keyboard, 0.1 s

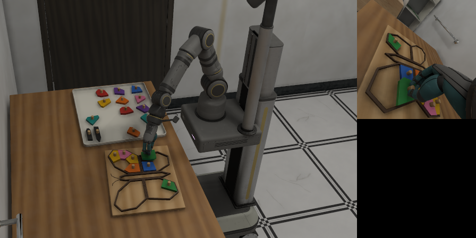R -42 1199 1425, -4 100 -1, -41 -3 -91, 5, tips 13 28 104, 20 48 105, 5 45 105. Base. Camera 2053, 4 59 81, 100 -6 0

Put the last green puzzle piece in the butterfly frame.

> f3 x5
